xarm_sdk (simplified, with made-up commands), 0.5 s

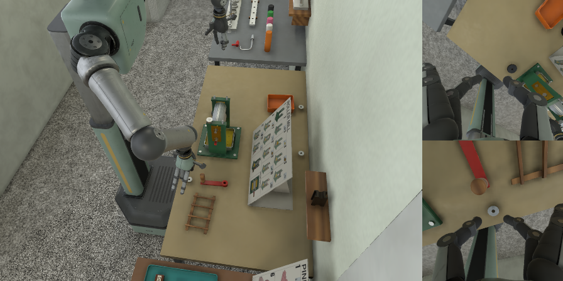R 326 -248 64, 0 0 -100, -27 -96 0, 39, tips 0 -29 144, 23 103 129, 0 28 146, -23 100 131. L 392 364 324, 0 -1 -100, 63 -78 0, 38, tips 0 29 145, 23 -100 131, 0 -27 147, -23 -103 129. Base. Camera 602 -989 1277, -13 61 -78, 99 15 -5
right.set_servo_cartesian([325.8, -247.7, 63.8, 179.7, 0.0, -15.8])
right.set_gripper_position(264)
right.move_thumb(0.0, -29.2, 144.5)
right.move_index(23.0, 102.6, 129.2)
right.move_middle(0.0, 27.6, 146.2)
right.move_ring(-23.0, 100.4, 131.2)
left.set_servo_cartesian([391.8, 364.1, 324.0, 179.8, 0.3, 38.7])
left.set_gripper_position(254)
left.move_thumb(0.0, 28.6, 145.0)
left.move_index(23.0, -100.1, 131.4)
left.move_middle(0.0, -26.8, 146.6)
left.move_ring(-23.0, -102.8, 128.8)
base.move(0.0, 0.0, 0.0)

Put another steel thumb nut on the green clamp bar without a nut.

right.set_servo_cartesian([325.4, -248.0, 51.7, 179.8, 0.0, -16.0])
right.set_gripper_position(262)
right.move_thumb(0.0, -29.3, 144.4)
right.move_index(23.0, 102.8, 129.5)
right.move_middle(0.0, 27.7, 146.2)
right.move_ring(-23.0, 103.2, 128.5)
left.set_servo_cartesian([391.7, 363.9, 324.1, 179.7, 0.3, 38.7])
left.set_gripper_position(253)
left.move_thumb(0.0, 28.1, 145.2)
left.move_index(23.0, -103.3, 128.3)
left.move_middle(0.0, -27.0, 146.6)
left.move_ring(-23.0, -103.5, 128.6)
